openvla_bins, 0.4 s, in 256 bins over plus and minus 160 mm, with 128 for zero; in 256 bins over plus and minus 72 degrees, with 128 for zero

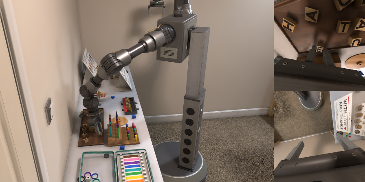R 166 -643 2118, 1 90 43, -99 6 -11, 110. L -233 258 1565, 20 91 35, 32 -40 86, 26. Base. Camera 1706, -1 -91 -42

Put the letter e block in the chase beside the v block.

128 128 128 128 128 128 255 128 131 129 128 128 128 0 128 128 128
